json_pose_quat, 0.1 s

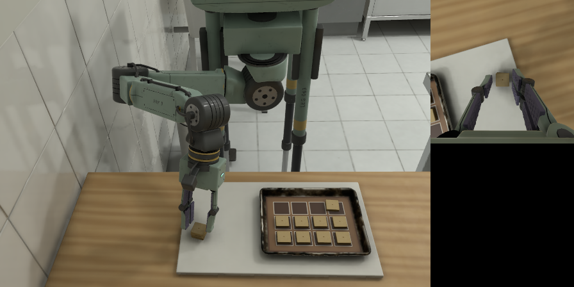R 655 -148 55, 36 -11 -93, -30 -95 0, 39. Camera 1178 -46 772, -73 -7 -68, -5 100 -6
{"arm": {"position": [0.655, -0.148, 0.055], "rotation": [0.029, 0.970, -0.148, 0.190], "gripper": 0.039}}

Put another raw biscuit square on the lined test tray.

{"arm": {"position": [0.655, -0.148, 0.049], "rotation": [0.029, 0.971, -0.143, 0.188]}}
